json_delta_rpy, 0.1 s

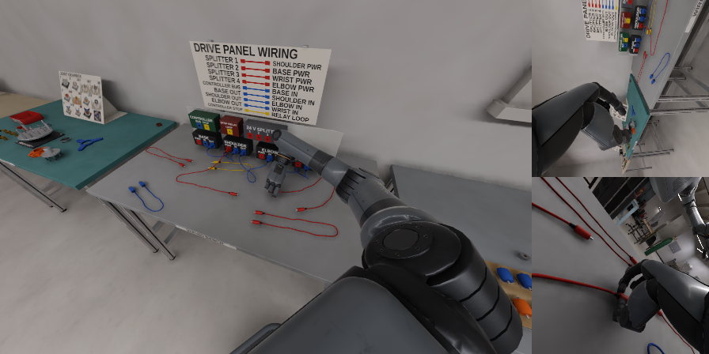R 547 -334 5, 10 23 -97, -64 76 11, 1, tips 18 34 107, 25 59 108, 6 45 64, -14 42 57. L 517 391 286, 66 41 -64, -64 75 -18, 15, tips 17 -24 123, 25 -69 125, 6 -44 75, -13 -40 66. Base. Head -31 44. Camera 121 -42 598, 62 -37 -70, -51 -86 0

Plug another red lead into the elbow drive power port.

{"right": {"position": {"x": 4.6, "y": 6.1, "z": 4.8}, "rotation": {"roll": 0.0, "pitch": 0.0, "yaw": -2.6}, "grip": 0.00}}
